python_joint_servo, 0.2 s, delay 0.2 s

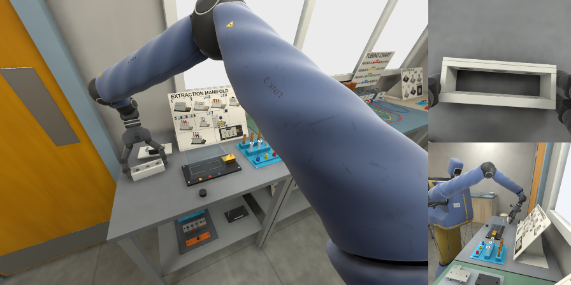R joints 122 -18 -120 76 -73 59 57, 615 282 930, -36 -20 -91, -48 88 0, 125, tips 0 -76 177, 15 72 178, -15 71 178. Torso joints 543. Base. Head -1 34. Camera 145 -2 1377, 82 -2 -57, -2 -100 0
arm.servo_j([2.122, -0.323, -2.088, 1.332, -1.277, 1.038, 0.999])
arm.gripper.move(0.125)
arm.move_thumb(0.000, -0.076, 0.177)
arm.move_index(0.015, 0.072, 0.178)
arm.move_middle(-0.015, 0.071, 0.178)
torso.move(0.543)
base.move(0.000, 0.000, 0.000)
head.move(-0.023, 0.599)

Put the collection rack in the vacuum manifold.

arm.servo_j([2.166, -0.304, -2.081, 1.368, -1.231, 1.045, 1.041])
arm.gripper.move(0.110)
arm.move_thumb(0.000, -0.062, 0.179)
arm.move_index(0.015, 0.061, 0.179)
arm.move_middle(-0.015, 0.060, 0.179)
head.move(-0.022, 0.599)
